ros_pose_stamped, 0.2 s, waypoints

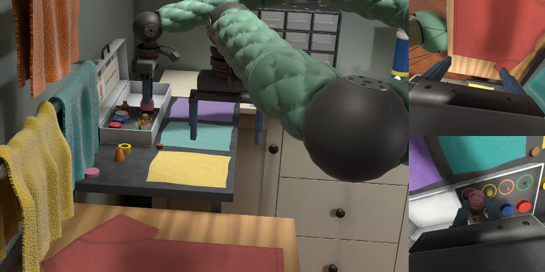R 889 -505 94, 0 0 -100, 0 100 0, 35. L 620 160 252, 0 0 -100, 100 0 0, 110. Base. Camera 562 1331 708, 8 -93 -37, -99 -10 4
right_pose: {position: {x: 0.8893, y: -0.5050, z: 0.0936}, orientation: {x: 0.001, y: -1.000, z: -0.002, w: 0.002}}
right_gripper: {position: 0.0348}
left_pose: {position: {x: 0.6201, y: 0.1603, z: 0.2518}, orientation: {x: -0.707, y: -0.707, z: 0.001, w: 0.001}}
left_gripper: {position: 0.1100}
base: {forward: 0.0000, left: 0.0000, turn_left: 0.000}

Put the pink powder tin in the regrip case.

right_pose: {position: {x: 0.8908, y: -0.5252, z: 0.0884}, orientation: {x: 0.001, y: -1.000, z: -0.001, w: 0.001}}
right_gripper: {position: 0.0322}
left_pose: {position: {x: 0.6201, y: 0.1602, z: 0.2518}, orientation: {x: -0.707, y: -0.707, z: 0.001, w: 0.001}}
